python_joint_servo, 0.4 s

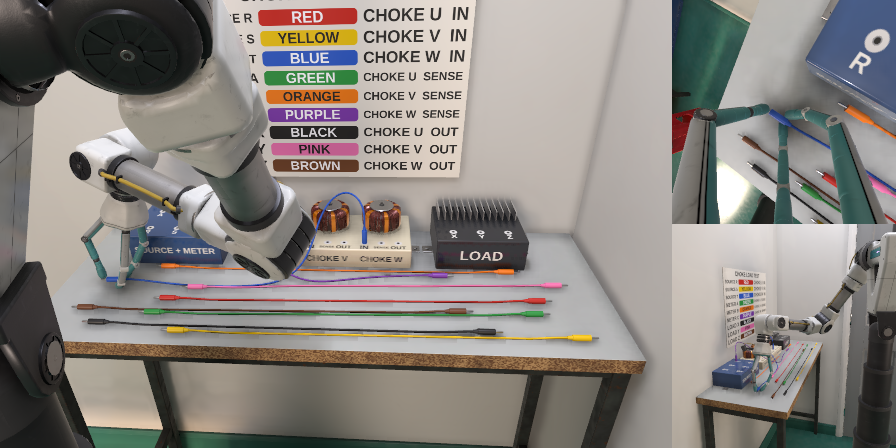R joints 29 14 -53 95 39 -85 157, 522 47 15, 7 30 -95, -21 -93 -31, 22, tips 0 -32 197, 8 4 200, -11 4 201. Torso joints 541. Base. Camera -383 -293 616, 86 -10 -50, -14 -99 -3
arm.servo_j([0.507, 0.253, -0.918, 1.657, 0.676, -1.482, 2.733])
arm.gripper.move(0.022)
arm.move_thumb(0.000, -0.032, 0.197)
arm.move_index(0.008, 0.004, 0.200)
arm.move_middle(-0.011, 0.004, 0.201)
torso.move(0.541)
base.move(0.000, 0.000, 0.000)

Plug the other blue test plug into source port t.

arm.servo_j([0.441, 0.319, -0.856, 1.709, 0.750, -1.339, 2.661])
arm.gripper.move(0.021)
arm.move_thumb(0.000, -0.029, 0.199)
arm.move_index(0.010, 0.005, 0.200)
arm.move_middle(-0.009, 0.006, 0.200)
